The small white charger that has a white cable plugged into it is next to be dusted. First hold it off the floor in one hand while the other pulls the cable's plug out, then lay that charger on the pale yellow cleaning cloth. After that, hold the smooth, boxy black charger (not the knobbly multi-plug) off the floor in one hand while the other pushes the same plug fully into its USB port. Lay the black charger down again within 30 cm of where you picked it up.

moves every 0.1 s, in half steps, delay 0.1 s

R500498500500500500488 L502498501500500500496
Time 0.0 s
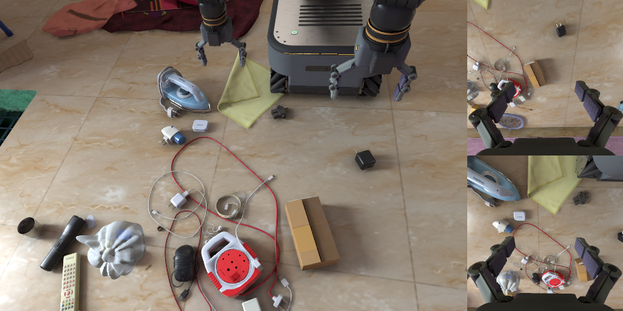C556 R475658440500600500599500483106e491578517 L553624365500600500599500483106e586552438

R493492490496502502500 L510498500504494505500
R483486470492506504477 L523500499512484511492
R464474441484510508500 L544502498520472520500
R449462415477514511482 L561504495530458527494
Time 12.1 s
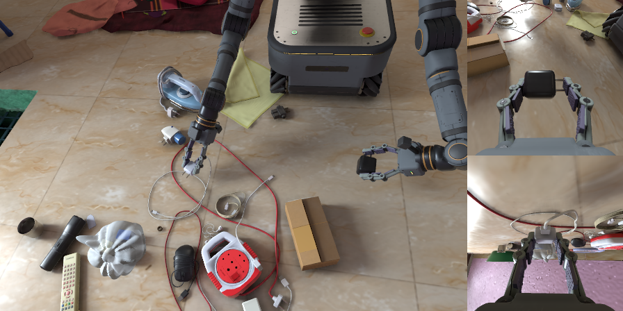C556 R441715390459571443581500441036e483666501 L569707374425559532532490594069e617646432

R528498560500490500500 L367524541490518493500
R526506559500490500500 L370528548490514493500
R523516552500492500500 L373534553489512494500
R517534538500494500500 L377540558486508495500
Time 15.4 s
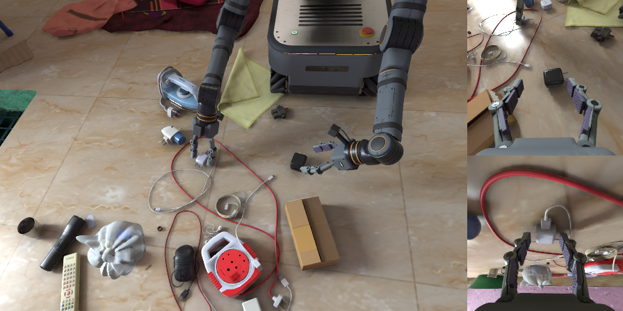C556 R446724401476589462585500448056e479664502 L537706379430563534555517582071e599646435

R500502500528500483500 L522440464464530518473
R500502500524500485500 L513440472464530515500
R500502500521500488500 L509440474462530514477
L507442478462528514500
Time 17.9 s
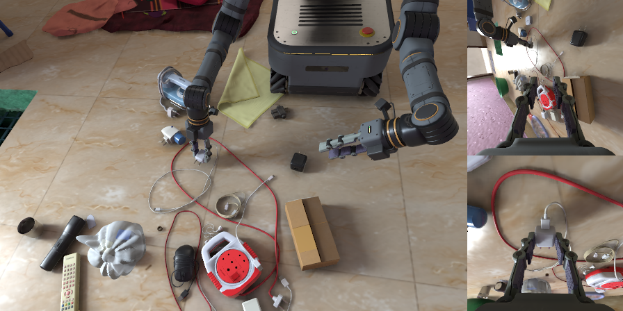C556 R448715399489597478585498448036e476661490 L542668362428565523566575493029e602638428

R564388443501496471500
R572388436502496467500
R577390433502496464500
R581396431503496462500
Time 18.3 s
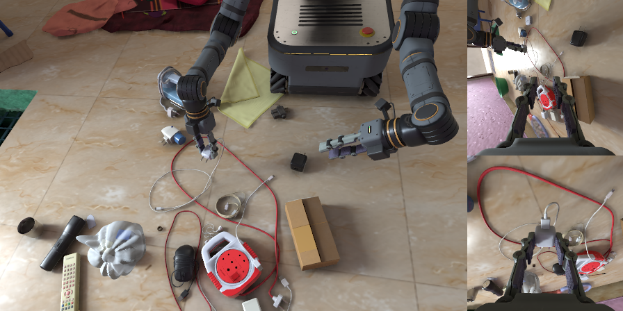C556 R459698390506598479585484449036e477657479 L542668362428566523566575493029e602638428

R588404428503496462500
R596420424503496462500
R606436421503496462500
R614456420503496462500
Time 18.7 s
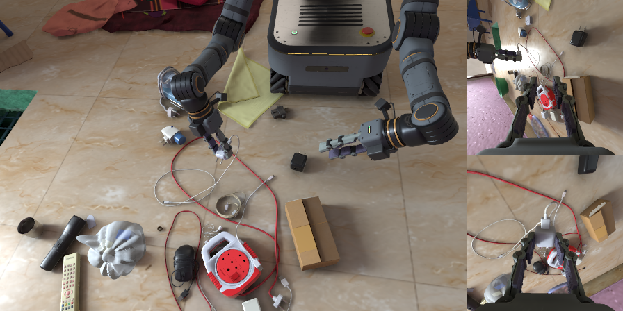C556 R474684378527594481580467451036e481650464 L542668362428566523566575493029e601638428

R620472422502498464500
R627488432498500466500
R632498446493504470500
R636506464485508474500
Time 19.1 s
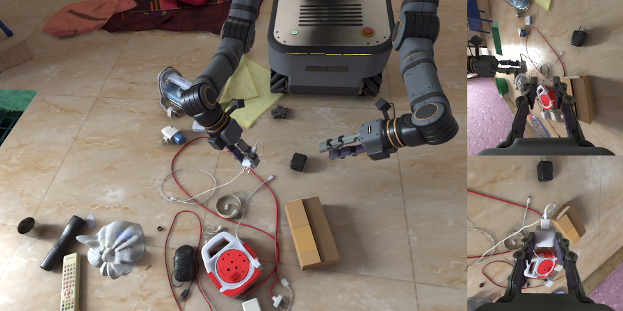C556 R494681366545588482573453451036e490645454 L542668362428566523566575493029e601638428

R634508477479510477500
R624500480483510482500
R607488477488508489500
R587478473
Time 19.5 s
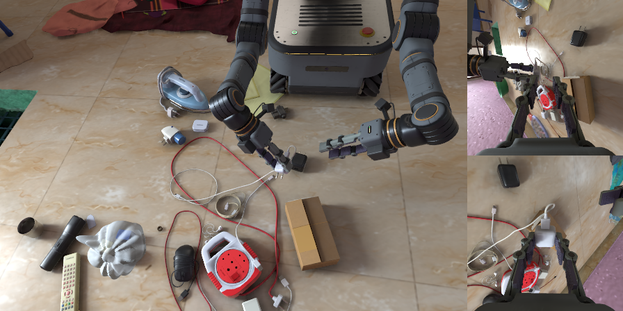C556 R515681362553580472565441452036e500651457 L542668362428566523566575493029e602638428

R566478474497502498500
R544482481
R524488488
R511494496
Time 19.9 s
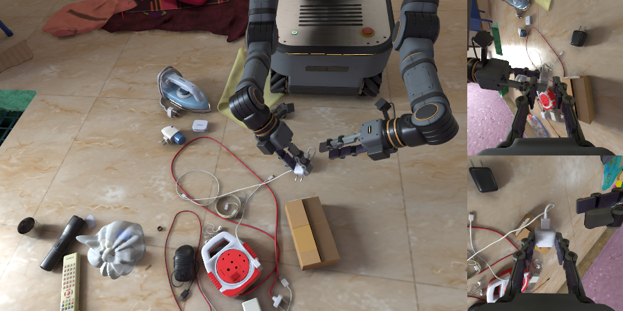C556 R524679359553580471564440452036e506649454 L542668362428565523566575493029e601638428

hold
hold
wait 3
L492504504497502500485
L485512506496502502500
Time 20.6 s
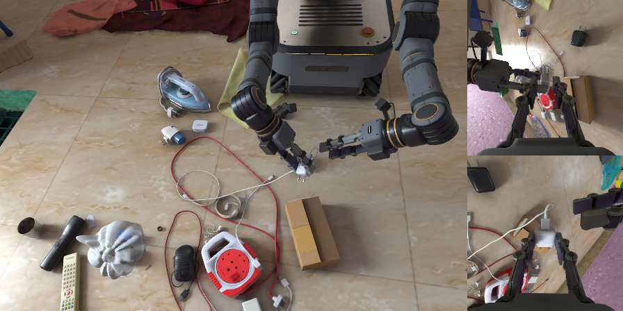C556 R524679358553579471564440452036e506649454 L542668362428565523566575493029e602638428

L478518509495504504500
L477522511495504504500
L474522511
L474522511
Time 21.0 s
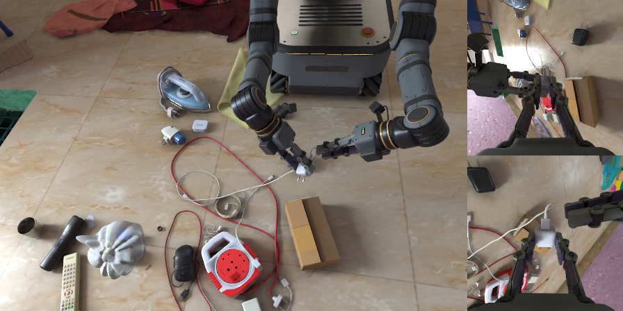C556 R524679358553579471564440452036e506649454 L538671364427565523564576489014e600639429

L473522510
L474520511
L476520509
L478516509
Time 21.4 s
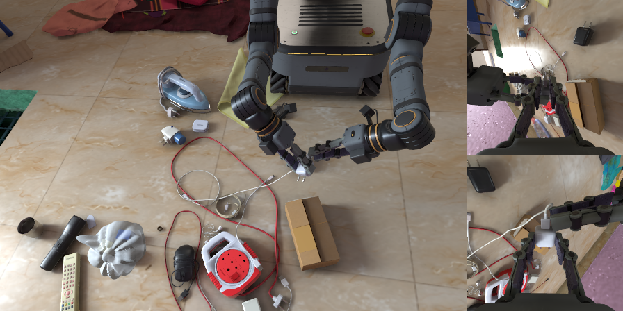C556 R524679358553579471564440452036e506649454 L534675365427565523564576489014e597639430

L486512505
hold
hold
L499498502500500500485
